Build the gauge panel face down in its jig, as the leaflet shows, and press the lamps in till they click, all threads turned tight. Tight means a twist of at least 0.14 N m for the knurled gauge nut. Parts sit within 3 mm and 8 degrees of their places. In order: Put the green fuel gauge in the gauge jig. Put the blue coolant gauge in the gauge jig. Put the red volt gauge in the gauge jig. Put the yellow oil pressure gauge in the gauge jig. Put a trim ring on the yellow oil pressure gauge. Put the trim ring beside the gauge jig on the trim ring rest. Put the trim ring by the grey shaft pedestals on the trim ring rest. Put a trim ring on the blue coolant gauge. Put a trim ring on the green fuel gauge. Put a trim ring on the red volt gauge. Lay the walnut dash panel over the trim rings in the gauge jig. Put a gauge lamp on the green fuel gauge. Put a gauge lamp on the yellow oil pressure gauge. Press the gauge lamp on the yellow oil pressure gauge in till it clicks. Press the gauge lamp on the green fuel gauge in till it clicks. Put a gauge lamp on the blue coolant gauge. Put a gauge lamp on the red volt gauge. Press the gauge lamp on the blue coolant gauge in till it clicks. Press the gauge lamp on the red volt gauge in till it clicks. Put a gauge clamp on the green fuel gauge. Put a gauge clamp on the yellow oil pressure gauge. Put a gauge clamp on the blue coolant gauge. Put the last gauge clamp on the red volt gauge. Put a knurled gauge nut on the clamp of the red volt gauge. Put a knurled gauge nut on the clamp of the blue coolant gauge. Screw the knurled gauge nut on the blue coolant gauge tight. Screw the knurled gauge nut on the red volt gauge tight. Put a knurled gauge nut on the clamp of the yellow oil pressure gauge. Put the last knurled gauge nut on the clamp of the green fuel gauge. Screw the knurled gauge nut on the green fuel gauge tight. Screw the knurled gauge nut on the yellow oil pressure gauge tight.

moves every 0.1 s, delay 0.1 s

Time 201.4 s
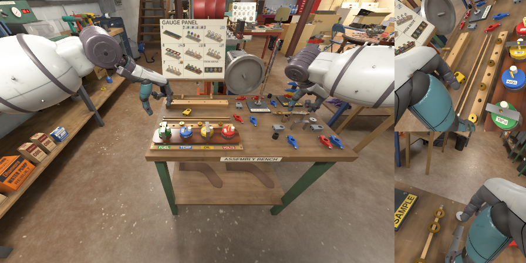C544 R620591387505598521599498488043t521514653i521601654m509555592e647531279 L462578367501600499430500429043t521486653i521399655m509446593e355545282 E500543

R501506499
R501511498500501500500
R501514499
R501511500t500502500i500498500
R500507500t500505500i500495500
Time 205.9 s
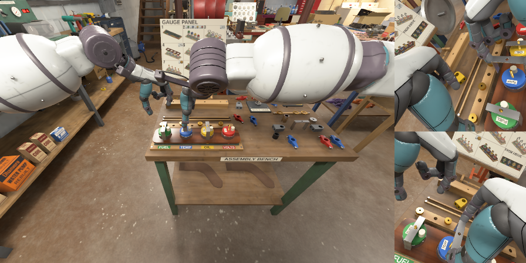C544 R489578352479598503500498600036t522519653i521595655m509555579e615524307 L462578367501600499430500429043t521486653i521399655m509446593e355545281 E500543

R500503500
hold
R500500500
R501501500500499500500
R501506501
R501512501501498500500
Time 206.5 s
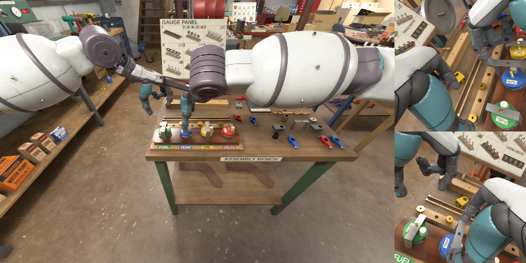C544 R489580352479598503500497600036t522519653i521595655m509555579e616525306 L462578367501600499430500429043t521486653i521399655m509446593e355545281 E500543

R500515501e500506500
R500514500
R500508500
hold
R500500500
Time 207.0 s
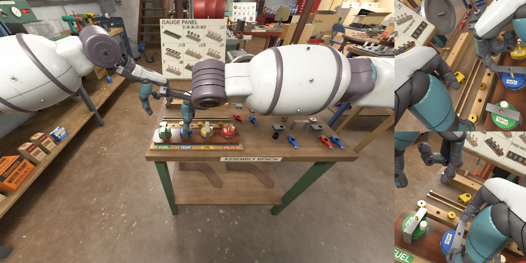C544 R489586353479598503498496600036t522519653i521595655m509555579e616528306 L462578367501600499430500429043t521486653i521399655m509446593e355545281 E500543

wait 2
R500502500
R500505500500501501500
R500506500
R500506500
R500505500
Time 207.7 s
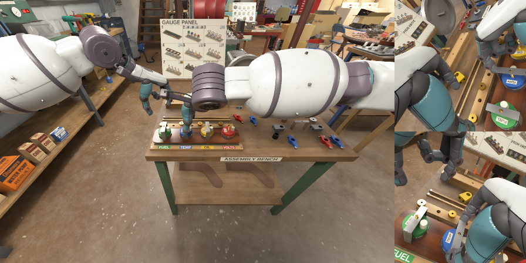C544 R489587353478597503499497600036t522519653i521595655m509555579e617529306 L462578367501600499430500429043t521486653i521399655m509446593e355545281 E500543

R500505500
hold
hold
Rt500511499i501489499
Rt500504500i500496500
Rt500499500i500501500
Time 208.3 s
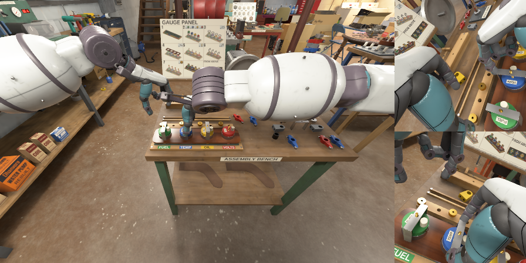C544 R489589353478597503499497600036t522519653i521596655m509555579e617531306 L462578367501600499430500429043t521486653i521399655m509446593e355545282 E500543

hold
Rt500499500
R500501500t500499500i500501500
Rt500497500i500503500
Rt500496500i500504500
Rt500497500m500500502
